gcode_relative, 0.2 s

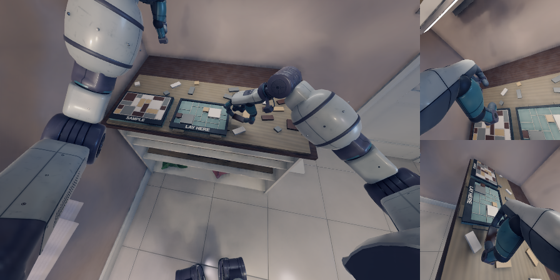R 655 -216 60, -1 0 -100, 67 74 -1, 30, tips 24 24 135, 24 93 138, 9 55 80. L 838 48 336, 0 0 -100, -100 0 0, 33, tips 23 -22 138, 24 -95 140, 9 -54 93. Base. Camera 201 -11 615, 54 -9 -84, -16 -99 0

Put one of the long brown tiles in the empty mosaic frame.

T1 G91 G1 X37.0 Y25.5 Z-0.8 A0.0 B0.2 C6.4 S14.6
T2 G91 G1 X0.0 Y0.0 Z0.0 A0.0 B0.0 C0.0 S32.8
